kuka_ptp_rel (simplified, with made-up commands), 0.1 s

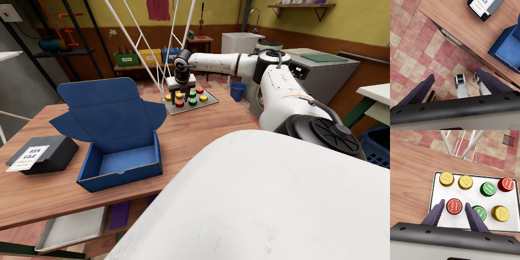R joints 103 75 -105 86 -105 69 -132, 538 -566 835, 36 -24 -90, -56 -83 0, 62. L joints 115 35 -88 94 -68 104 -118, 441 155 1001, 0 0 -100, 0 -100 0, 128. Torso joints 240. Base. Head -57 43. Camera 115 -70 1214, 40 -61 -68, -84 -54 0

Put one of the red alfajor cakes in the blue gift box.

R: PTP_REL {A1 -0.32, A2 0.03, A3 -0.12, A4 0.13, A5 -0.16, A6 -0.35, A7 0.25}
R: GRIP(59.1)
